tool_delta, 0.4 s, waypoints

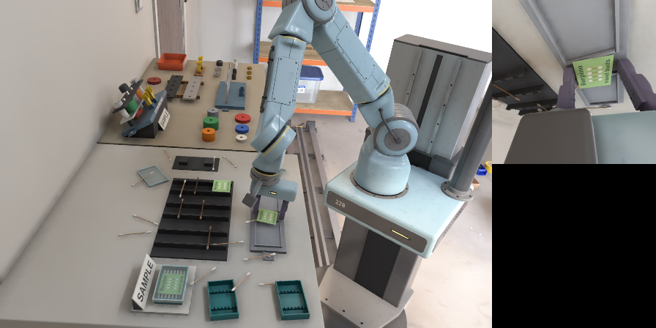R 61 613 751, -9 100 -2, 98 9 -17, 52. Camera 639, 3 54 84, 100 -5 0

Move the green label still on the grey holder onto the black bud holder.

R500499500500500500492
